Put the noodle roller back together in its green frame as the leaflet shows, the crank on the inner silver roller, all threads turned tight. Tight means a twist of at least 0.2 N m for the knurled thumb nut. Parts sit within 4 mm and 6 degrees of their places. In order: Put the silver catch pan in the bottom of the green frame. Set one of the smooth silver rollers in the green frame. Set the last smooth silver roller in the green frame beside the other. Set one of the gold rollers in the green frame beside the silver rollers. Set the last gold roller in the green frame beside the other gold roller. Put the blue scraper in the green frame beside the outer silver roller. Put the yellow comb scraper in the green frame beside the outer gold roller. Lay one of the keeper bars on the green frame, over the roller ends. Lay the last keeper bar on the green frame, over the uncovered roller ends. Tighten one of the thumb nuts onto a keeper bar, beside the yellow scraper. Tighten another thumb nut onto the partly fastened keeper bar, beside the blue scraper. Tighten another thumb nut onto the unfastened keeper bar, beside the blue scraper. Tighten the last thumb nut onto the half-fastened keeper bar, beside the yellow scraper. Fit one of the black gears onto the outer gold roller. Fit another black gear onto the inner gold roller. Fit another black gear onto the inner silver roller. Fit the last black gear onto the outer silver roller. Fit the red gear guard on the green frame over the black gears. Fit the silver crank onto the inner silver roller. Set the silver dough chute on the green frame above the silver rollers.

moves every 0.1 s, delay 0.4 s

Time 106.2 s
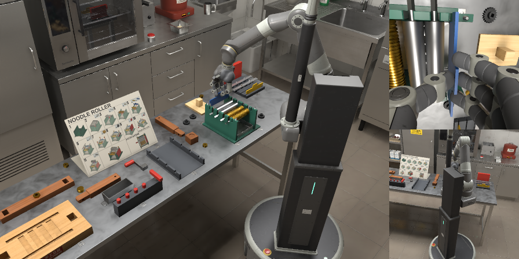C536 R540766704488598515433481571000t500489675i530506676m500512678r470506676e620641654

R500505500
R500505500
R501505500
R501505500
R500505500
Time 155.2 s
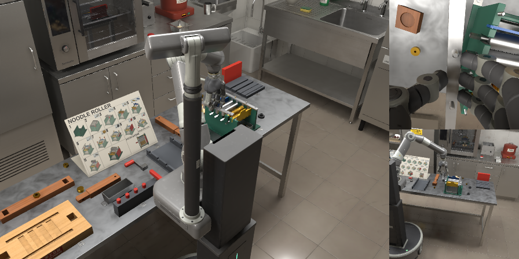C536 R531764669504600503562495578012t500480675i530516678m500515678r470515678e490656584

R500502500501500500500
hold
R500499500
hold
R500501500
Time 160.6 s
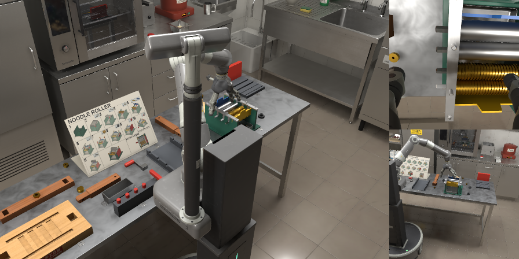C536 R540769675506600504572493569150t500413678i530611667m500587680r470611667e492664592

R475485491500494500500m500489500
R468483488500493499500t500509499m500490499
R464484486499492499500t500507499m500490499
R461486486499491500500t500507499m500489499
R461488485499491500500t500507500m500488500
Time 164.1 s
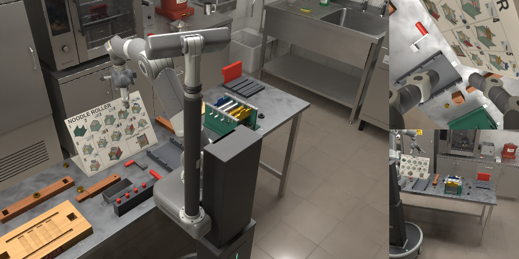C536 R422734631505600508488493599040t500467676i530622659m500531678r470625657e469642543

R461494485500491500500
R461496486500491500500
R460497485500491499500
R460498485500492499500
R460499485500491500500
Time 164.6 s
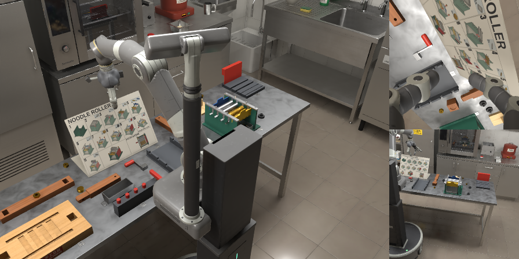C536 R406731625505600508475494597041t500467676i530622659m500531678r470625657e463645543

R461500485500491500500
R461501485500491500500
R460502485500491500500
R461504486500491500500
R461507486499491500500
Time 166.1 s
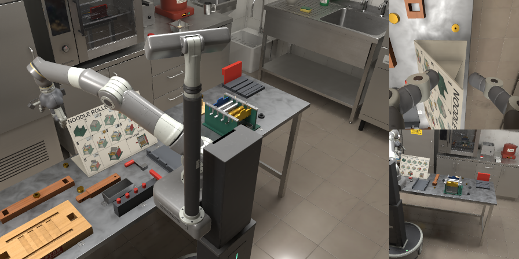C536 R347748602505599509435497576041t500467676i530622659m500531678r470625657e430677548

R495552498
R495548498501499501500
R496541499
R497532499500499501500
R499517500
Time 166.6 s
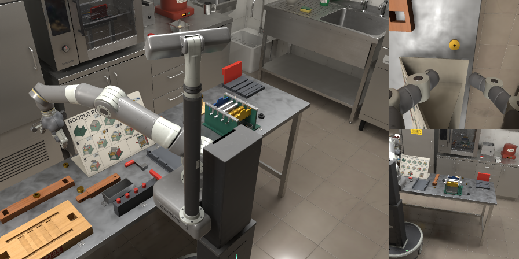C536 R343778601505599509432497573041t500467676i530622659m500531678r470625657e424687548

hold
hold
R500500500
R500502500
R502510502500498500500
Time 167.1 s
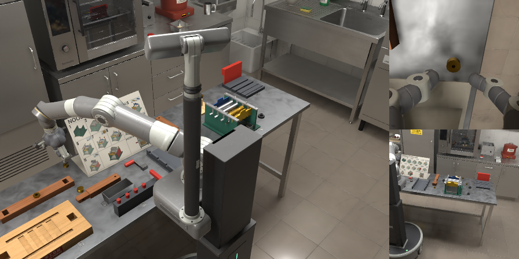C536 R341797600504599509431496572041t500467676i530622659m500531678r470625657e421697549

R503519503500495500500
R503524503500494500500e496510500
R502522503500495500500
R501516502
R501511502
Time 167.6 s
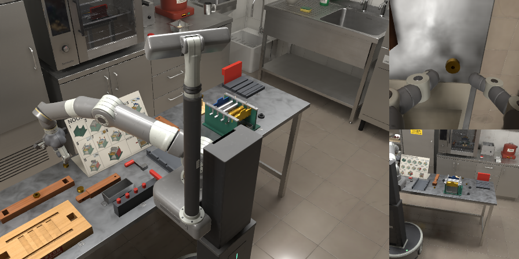C536 R341799600504599509430496571041t500467676i530622659m500531678r470625657e421697550

hold
R501502499
Rt500504500i500503497m500497500
R500501500500499500500t500504500m500490500
Rt500504500
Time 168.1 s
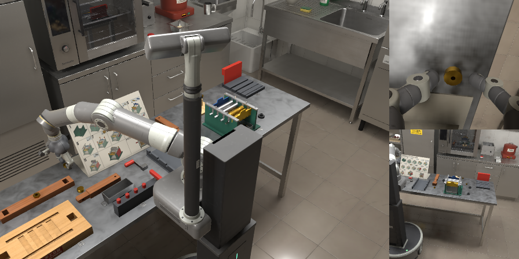C536 R342809602504599510425496566041t500467676i530622659m500531678r470625657e419702551

Rt500504500i500503497m500496500
Rt500504500m500498500
Rt500504500m500499500
Rt500504500
Rt500501500m500497499
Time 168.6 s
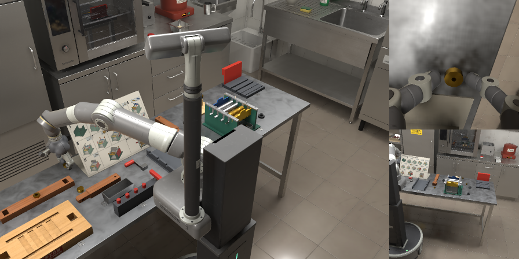C536 R342810601504599509425496566031t500470676i530622660m500524678r470625657e419702551

Rt500508498i500501499m500486496r500497502
Rt500515495i500497502m500476491r500493506
R499500500t500518493i500494505m500475489r500490508
R496500497t500516494i500493505m500478491r500492506
R493500494t500513496i500495504m500482493r500494504
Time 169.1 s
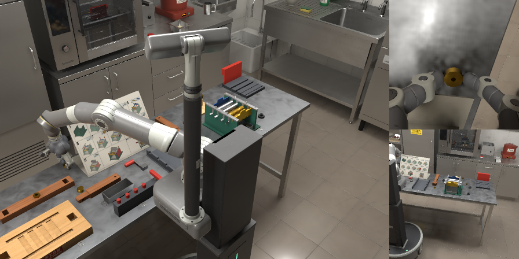C536 R342810601504599509425497566024t500474676i530621660m500522678r470625657e419702551

R492500492t500511497i500496503m500484494r500498502
R492500493t500508498i500497502m500488496
R495500496t500503499i500499500m500496499r500503498
Rt500499500i500502498m500501500
Rt500498500m500502500
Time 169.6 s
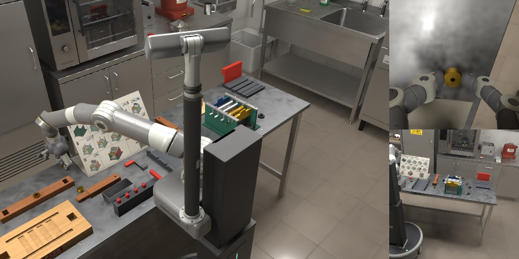C536 R340810600504599510425497566020t500476675i530611668m500519677r470607671e419704550

Rt500497500
hold
hold
hold
hold
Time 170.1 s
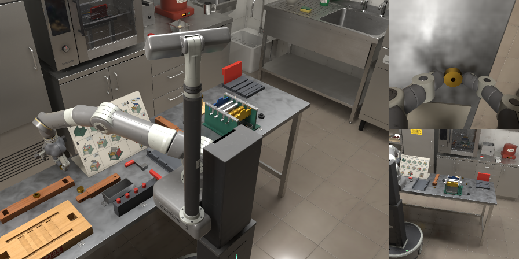C536 R339810598504599510425496566024t500474675i530611667m500521678r470610669e418705549

R501500500496500504500
R501500501493500507500
R502500502495501505500t500498500
Rt500500499
hold
Rt500501500
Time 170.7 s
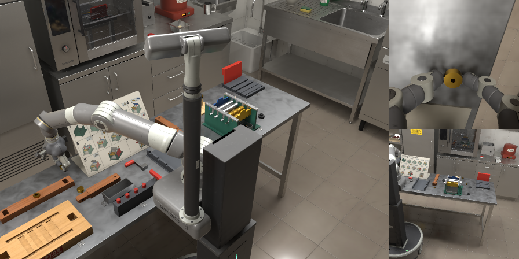C536 R339810598499600504425496566026t500472675i530612667m500521678r470610669e420702552

Rt500502501i500513490m500498500r500515488
hold
Rt500502501
Rt500499501m500499500
Rt500507498i500499501m500487496r500500499
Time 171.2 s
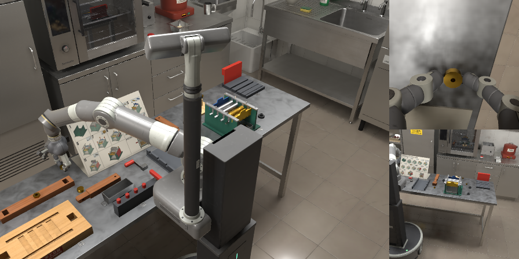C536 R339810598497600503426496567026t500473675i530612667m500521678r470610669e420701553

Rt500516494i500495504m500474489r500496504
Rt500523491i500491507m500466483r500493506
Rt500521491i500492507m500470484r500492506
R500497500t500521492i500492506m500470485r500492506
R500492500t500520492i500492506m500471486r500492506
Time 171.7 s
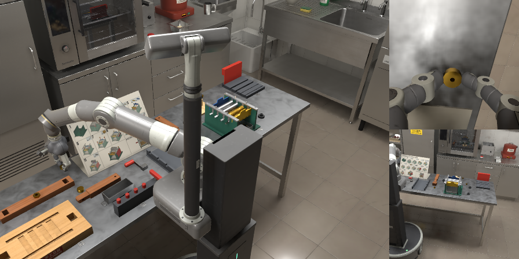C536 R339810598497600503426496567021t500474676i530624658m500518678r470623659e420701553

R500489500t500520493i500492505r500492505
R500488500t500519493i500492505m500472487r500492505
R500489500i500493504r500492505
R500488500i500492504r500492505
R500491500
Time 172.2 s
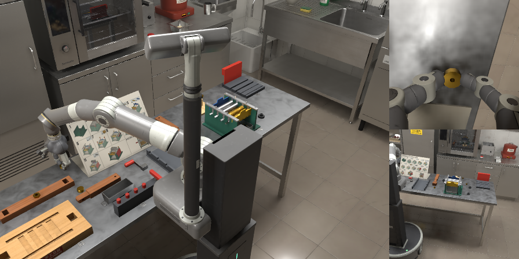C536 R339808598497600503426496567019t500475675i530611668m500517677r470612667e420700553

R500495500t500518493i500494503m500473487
Ri500494503m500473488
Rm500474488
hold
R501495500
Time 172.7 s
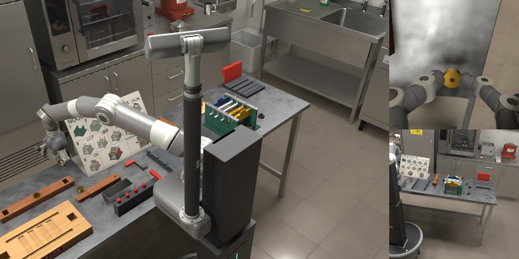C536 R339802598497600503426496567019t500475675i530600674m500517677r470600674e421697552

R501485500
R501474501
R502465501
R505458502
R507453503500499500500
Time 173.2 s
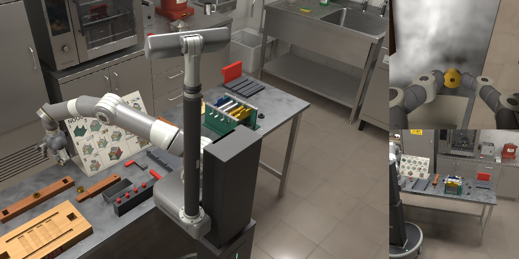C536 R339799598497600503426496567019t500475675i530595676m500518677r470599675e422695552

R510450503
R512448504
R512447504499500499500
R512447504499499499500
R512448504
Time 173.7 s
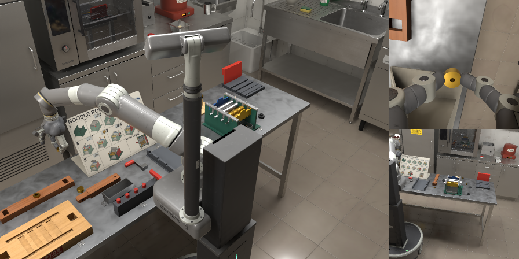C536 R341779599496600503425495566019t500475675i530595676m500518677r470599675e426685551

R513448505
R517452506500499499500
R523459508
R531469511500499499500
R539479514
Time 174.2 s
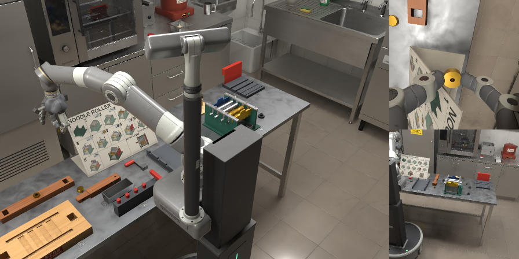C536 R348747602496600503424496565019t500475675i530595676m500517677r470599675e435670549

R546488516499498499500
R550495517499498499500
R551499517500498499500
R551500517500498499500
R551501517500498499500
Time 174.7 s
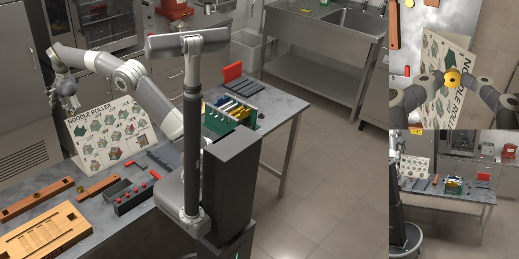C536 R364733607497600503423496564019t500475675i530595676m500517677r470599675e445659548

R551501518500498499500
R552501518499498499500
R551502518
R551504518500498499500
R551505518
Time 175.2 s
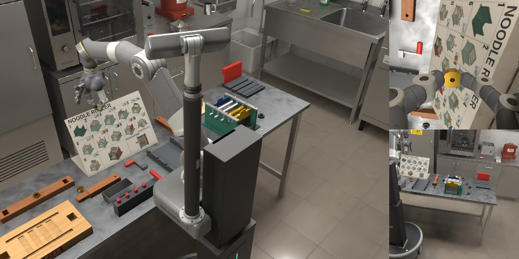C536 R392733617497600502421496561019t500475675i530595676m500517677r470599675e462647548

R550506517500498499500
R550507517
R550508518500498499500e512497500
R551508517500498499500
R539506513
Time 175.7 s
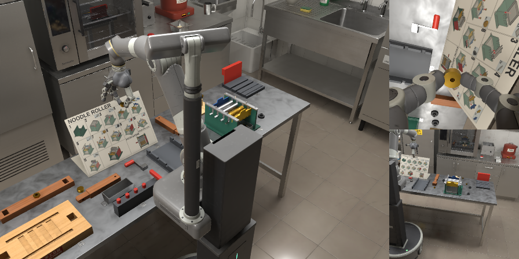C536 R420735627498600502418497558019t500475675i530595676m500517677r470599675e476640547

R519502506
hold
R498500499500499499500
R499500500
hold
